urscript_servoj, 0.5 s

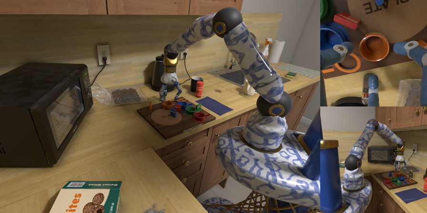R joints 7 35 -31 95 21 56 -46, 484 -242 86, 0 0 -100, 100 -1 0, 68, tips 0 -42 146, 36 21 146, -36 21 146. Torso joints 584. Base. Camera 364 668 543, 15 -86 -49, -98 -20 4
servoj([0.1205, 0.6136, -0.5494, 1.6612, 0.3714, 0.9710, -0.7944])
rq_move(133)
set_thumb([0.000, -0.042, 0.146])
set_index([0.036, 0.021, 0.146])
set_middle([-0.036, 0.021, 0.146])
set_torso([0.584])
set_base([0.000, 0.000, 0.0000])

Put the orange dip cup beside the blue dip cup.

servoj([0.1444, 0.6689, -0.5150, 1.6895, 0.4049, 0.8883, -0.8184])
rq_move(150)
set_thumb([0.000, -0.038, 0.146])
set_index([0.032, 0.018, 0.146])
set_middle([-0.032, 0.019, 0.146])
